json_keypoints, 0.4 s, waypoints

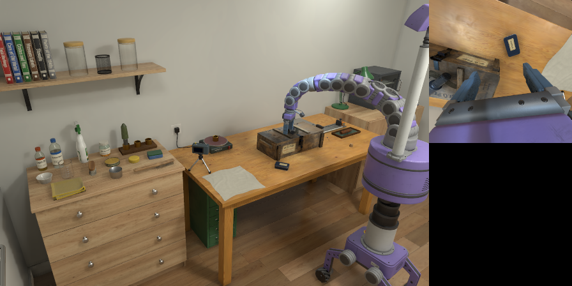R 658 202 264, 0 0 -100, -39 92 0, 94. Base. Camera -650 1752 1089, 74 -53 -43, -58 -81 0
{"arm": {"points": [657.3, 201.1, 384.1, 679.9, 149.1, 263.9, 635.7, 254.2, 264.2]}, "base": [0.0, 0.0, 0.000]}

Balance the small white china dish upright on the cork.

{"arm": {"points": [656.8, 200.5, 384.6, 679.4, 148.7, 264.4, 635.3, 253.8, 264.8]}, "base": [-2.3, 19.2, -0.002]}
